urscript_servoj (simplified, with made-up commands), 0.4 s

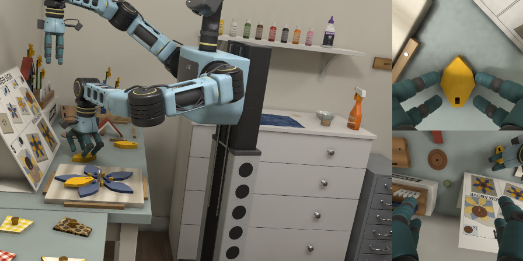R joints 127 23 -115 63 -56 98 126, 545 -163 1152, 0 0 -100, 0 100 0, 112, tips 19 -66 131, 19 66 131, -19 66 131, -19 -66 131. L joints 76 21 -87 93 -103 89 9, 452 25 869, 0 0 -100, 45 -90 0, 42, tips 18 29 113, 19 -29 113, -19 -28 113, -19 29 113. Torso joints 676. Base. Camera 632 1396 1355, -37 -89 -26, -93 35 12
right: servoj([2.2240, 0.3955, -2.0008, 1.1072, -0.9768, 1.7155, 2.1945])
right: rq_move(0)
right: set_thumb([0.019, -0.066, 0.131])
right: set_index([0.019, 0.066, 0.131])
right: set_middle([-0.019, 0.066, 0.131])
right: set_ring([-0.019, -0.066, 0.131])
left: servoj([1.3351, 0.3610, -1.5209, 1.6263, -1.7969, 1.5453, 0.1531])
left: rq_move(160)
left: set_thumb([0.018, 0.029, 0.113])
left: set_index([0.019, -0.029, 0.113])
left: set_middle([-0.019, -0.028, 0.113])
left: set_ring([-0.019, 0.029, 0.113])
set_torso([0.676])
set_base([0.000, 0.000, 0.0000])

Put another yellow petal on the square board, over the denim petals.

left: servoj([1.3168, 0.3596, -1.5350, 1.6180, -1.8159, 1.5238, 0.1490])
left: rq_move(197)
left: set_thumb([0.018, 0.020, 0.109])
left: set_index([0.019, -0.020, 0.109])
left: set_middle([-0.019, -0.019, 0.109])
left: set_ring([-0.019, 0.021, 0.109])
